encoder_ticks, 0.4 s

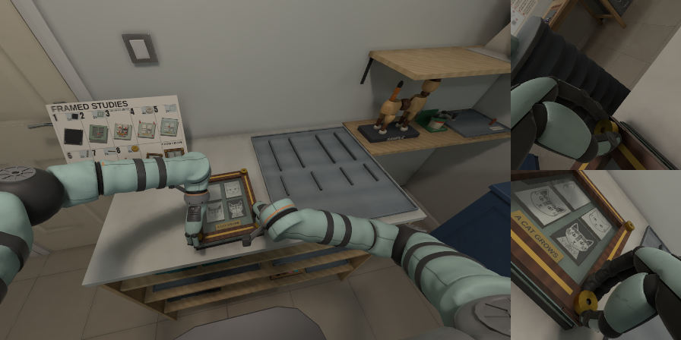R joints 35 37 -54 126 51 -111 104, 390 -93 55, -1 2 -100, 100 8 -1, 15, tips 7 26 103, 20 52 105, 6 54 105. L joints 82 31 -94 79 153 -108 -96, 384 86 55, -1 -1 -100, 99 -17 -1, 15, tips 19 -26 104, 20 -55 105, 5 -53 105. Torso joints 310. Base. Head -12 42. Camera 108 -17 591, 68 -15 -72, -20 -98 1
2444,2472,1434,3484,2625,783,3229,15,7,26,103,20,52,105,6,54,105,2985,2396,983,2952,3783,823,953,15,19,-26,104,20,-55,105,5,-53,105,310,0,0,2048,1917,2531

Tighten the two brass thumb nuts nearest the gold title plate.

2401,2360,1470,3455,2648,535,3446,0,21,47,95,18,40,100,4,42,100,3007,2352,960,2948,3767,738,869,0,8,-47,95,18,-43,101,5,-43,101,311,0,0,2048,1917,2531
